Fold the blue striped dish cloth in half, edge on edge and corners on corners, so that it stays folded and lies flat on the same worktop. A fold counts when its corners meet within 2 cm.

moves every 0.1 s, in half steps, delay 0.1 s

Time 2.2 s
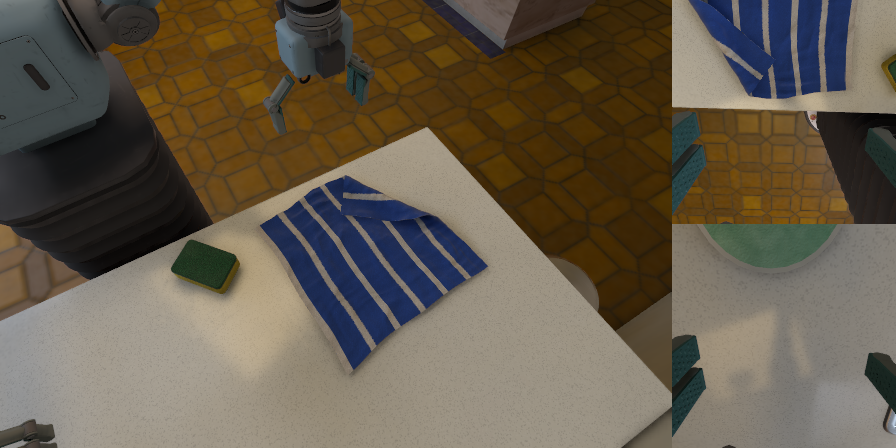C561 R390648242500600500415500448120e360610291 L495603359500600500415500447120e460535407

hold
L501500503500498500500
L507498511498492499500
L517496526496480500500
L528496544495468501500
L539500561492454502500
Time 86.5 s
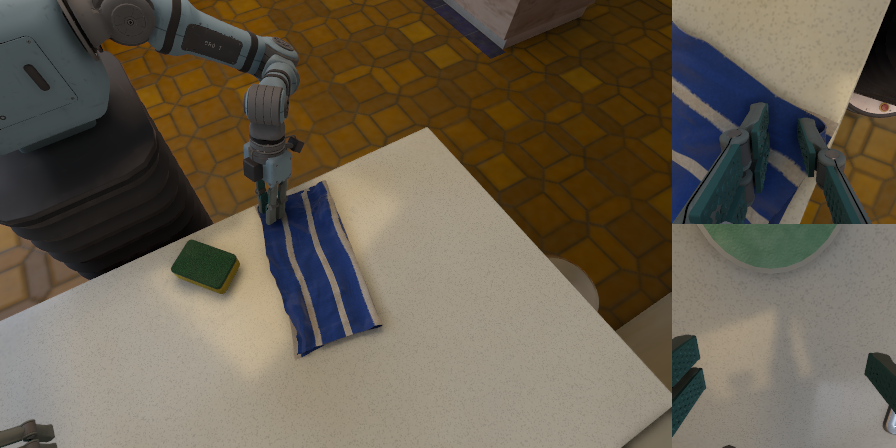C561 R390648242500600500415500447120e360610291 L465667357489595471422510562029e467635429

L494502503501486505500
L494502503502488504507
L492502502502490504500
L495502501501494503500
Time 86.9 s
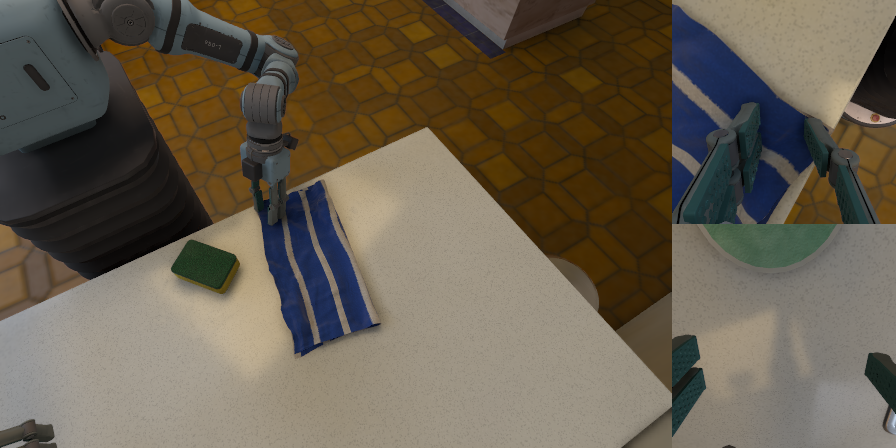C561 R390648242500600500415500447120e360610291 L464667357490595471416507554043e467635430

L497502501
hold
hold
L500492500
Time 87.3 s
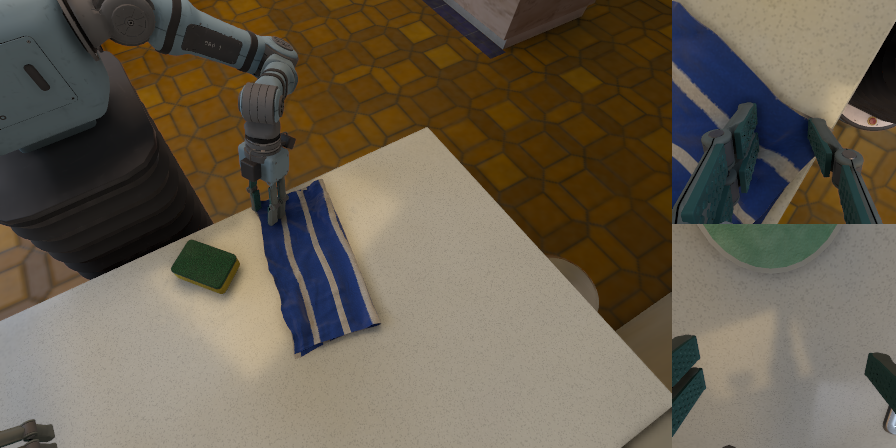C561 R390648242500600500415500447120e360610291 L464667357490595471415507552043e467635430

L499478502500500500506
L501464505502500501500
L505454512502500501515
L510448522504500500500
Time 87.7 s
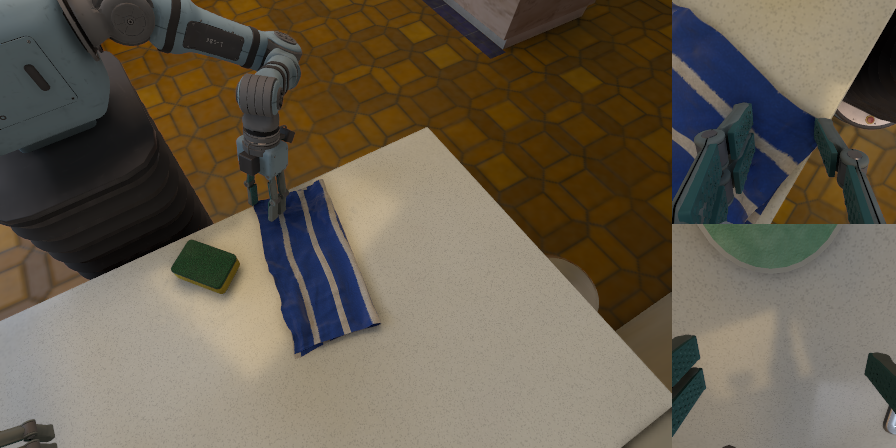C561 R390648242500600500415500447120e360610291 L464662358490595471415506552052e469632430

L513446530506500501507
L513454530506500501500
L509466524506500501500
L505482512
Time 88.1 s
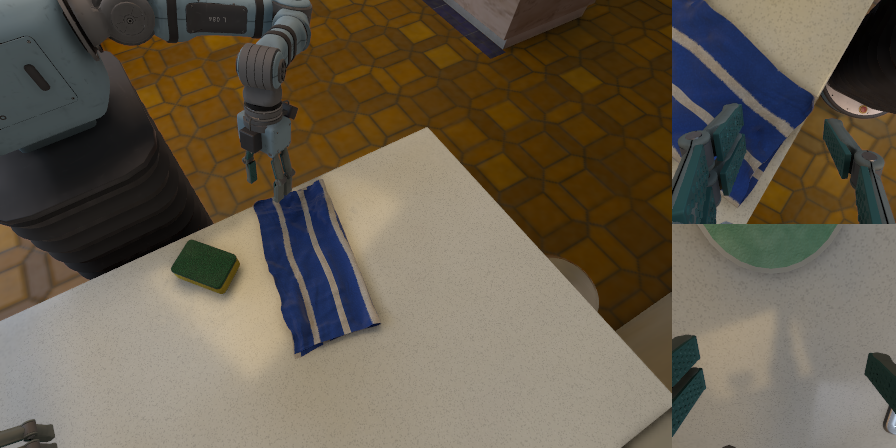C561 R390648242500600500415500447120e360610290 L467651364490596476415504552064e477611436

hold
hold
L502496492496506502504
L507492483493512505511
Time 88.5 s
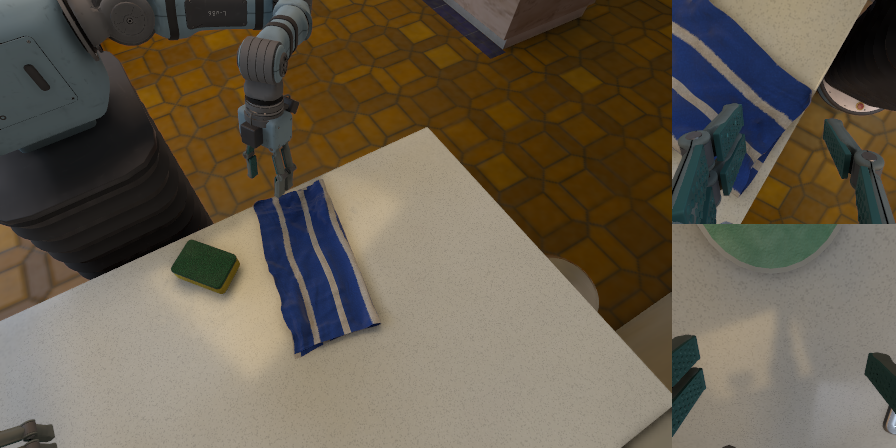C561 R390648242500600500415500447120e360610291 L467651364489597476415503553064e478609437

L509490475492518507500
L510488467491520508506
L509486464489522507500
L509486464489524507503
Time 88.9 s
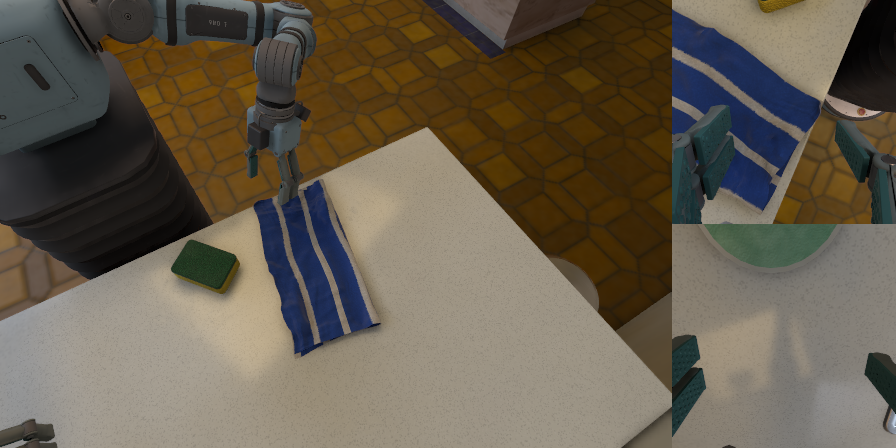C561 R390648242500600500415500447120e360610291 L469648359480594472422502563082e477617431

L507488472491518504500
L505492480494512503500
L501496489497506501500
hold
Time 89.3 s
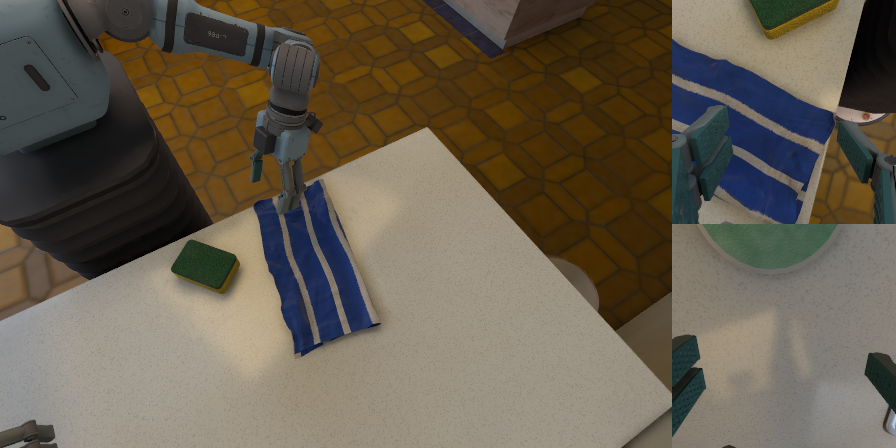C561 R390648242500600500415500447120e360610291 L470646354473591470431503572085e476624422

L500498500498500499500
hold
hold
L492510502501504498487
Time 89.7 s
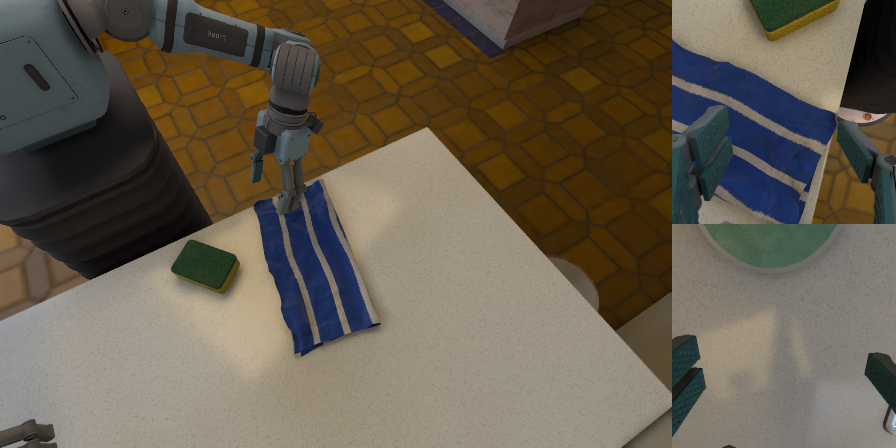C561 R390648242500600500415500447120e360610291 L471646353473591469431504572085e476625422

L486522504501508498466
L480534507501512498500
L476540509500514496460
L473542510500516496470
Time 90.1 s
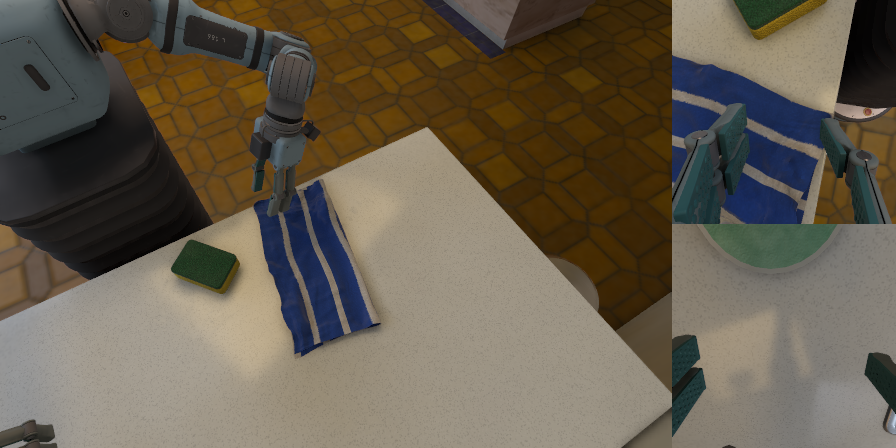C561 R390648242500600500415500447120e360610291 L467651354472592471436505576049e475627422

L476542509500516496477
L479540509499514497500
L482536508501512498493
L488530505
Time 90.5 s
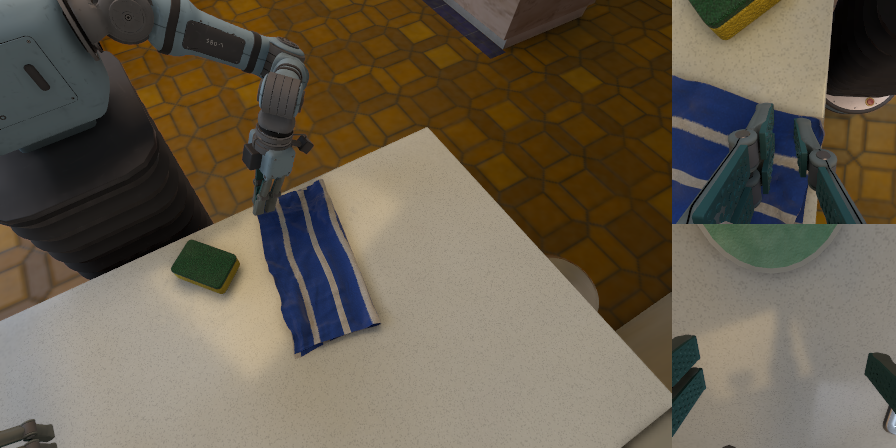C561 R390648242500600500415500447120e360610290 L463660356472592474444507583014e471632425

L494526503501502498500
L496524502
L497520501
L499516502
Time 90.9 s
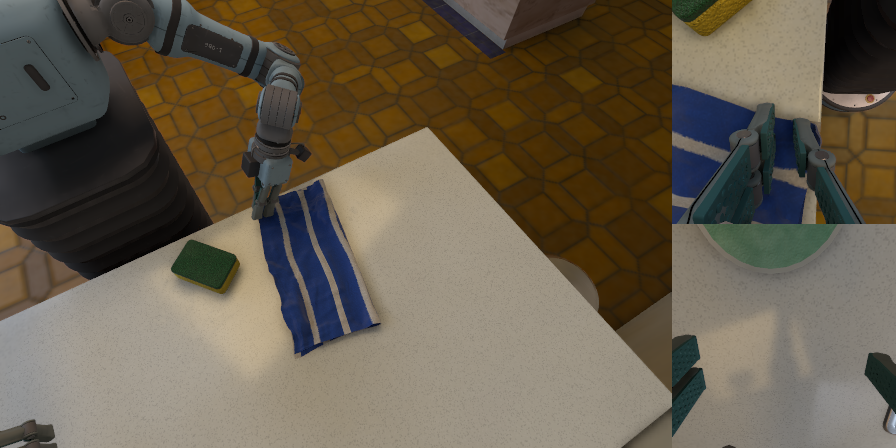C561 R390648242500600500415500447120e360610291 L461666357472593475446506584014e468636426

L499512502
hold
hold
hold
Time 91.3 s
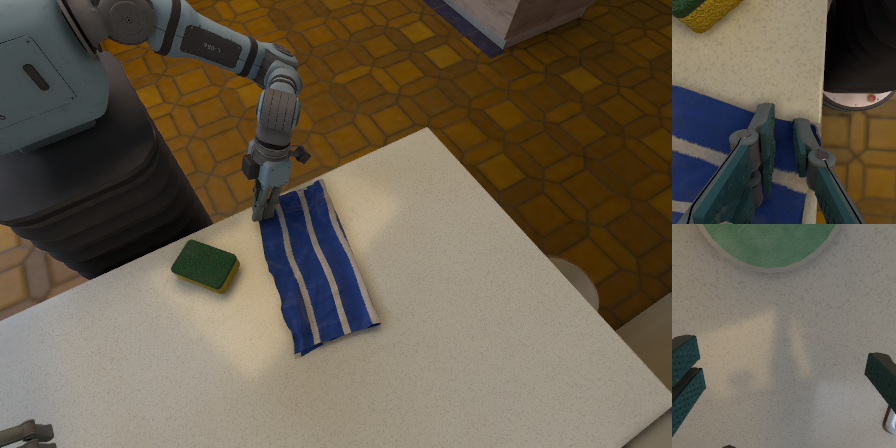C561 R390648242500600500415500447120e360610291 L461667357473593475446507584014e467637426

L499504502502492504506
L496504502506482506513
L496504502506478506500
L496504502504480505506
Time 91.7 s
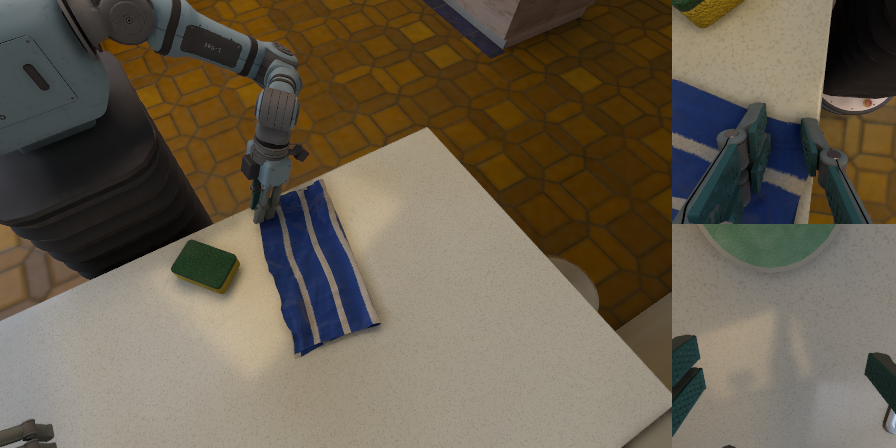C561 R390648242500600500415500447120e360610291 L461667357473593474438504578027e467636427

L495504504502484504500
L495504504502488501500
L495506504501492498500
L495506504499494495500
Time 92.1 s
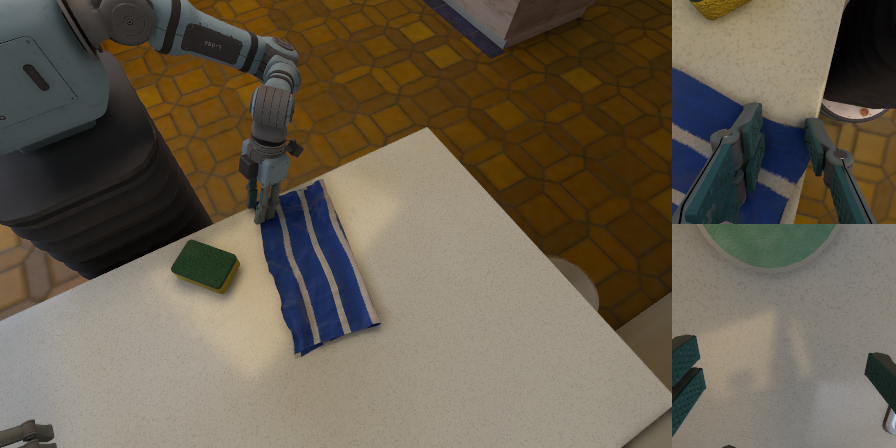C561 R390648242500600500415500447120e360610291 L460667358475593473432503573034e468635429

L495508504497496494500
L496508502495500493503
L498506503
hold
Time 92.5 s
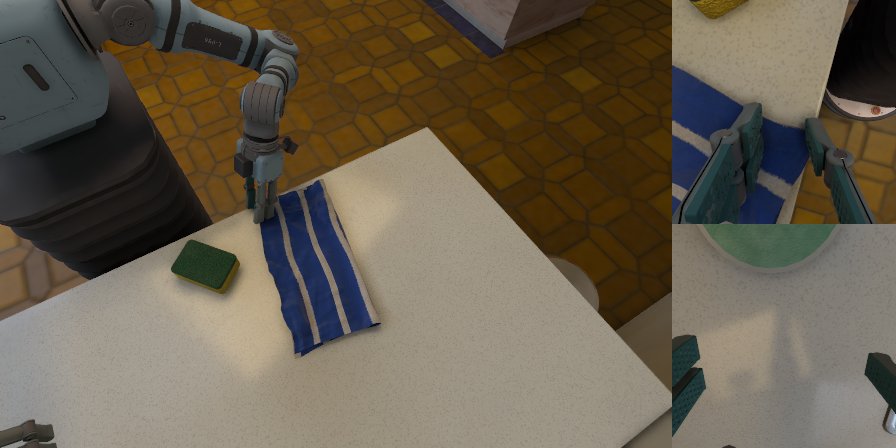C561 R390648242500600500415500447120e360610290 L459667358482593470431510572036e467633432

hold
hold
hold
hold
L500496500
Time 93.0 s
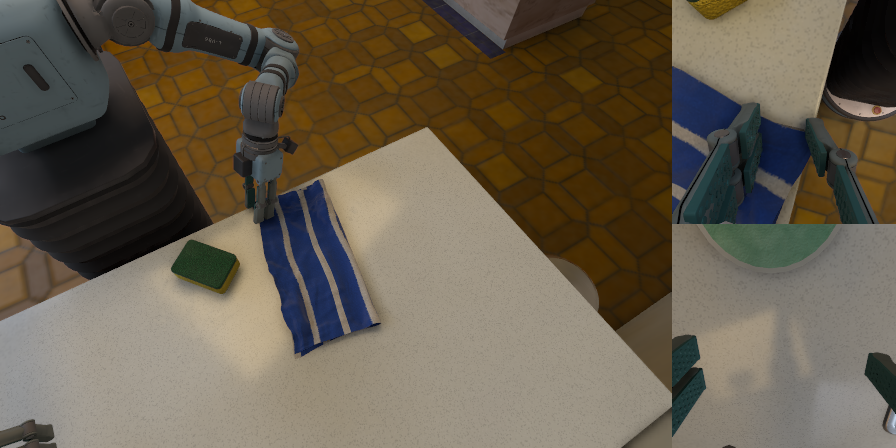C561 R390648242500600500415500447120e360610291 L459667358481593469431510572037e468633433

L502486501502498501505
L505474503
L509464505502500501513
L517462510504502500500
